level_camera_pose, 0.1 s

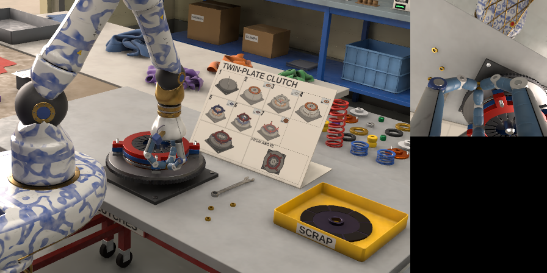R -58 717 1546, 1 100 0, -70 1 72, 8, tips 0 -12 131, 11 6 131, -11 6 131. Base. Camera 822, 2 37 93, 100 -6 0
R486679637501600500430501572008t500500500i500500500m500500500 B500500500

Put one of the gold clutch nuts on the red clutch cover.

R478674644499600500407500536000t500504498i493496496m507496496
